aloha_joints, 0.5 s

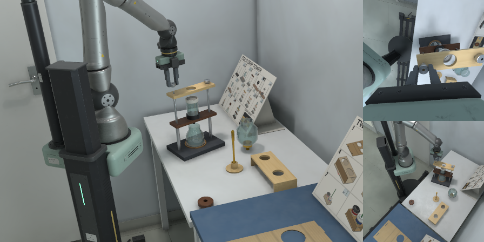R joints 38 -2 12 132 0 50 -80, 334 -143 334, 0 0 -100, 81 -59 0, 26. Torso joints 550. Base. Camera -1237 -926 954, 82 40 -41, 40 -91 -9
[0.663, -0.027, 0.208, 2.300, 0.005, 0.866, -1.395, 0.24, 0.550, 0.000, 0.000, 0.000]

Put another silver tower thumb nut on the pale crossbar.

[0.661, 0.016, 0.203, 2.336, -0.007, 0.788, -1.390, 0.11, 0.550, 0.000, 0.000, 0.000]
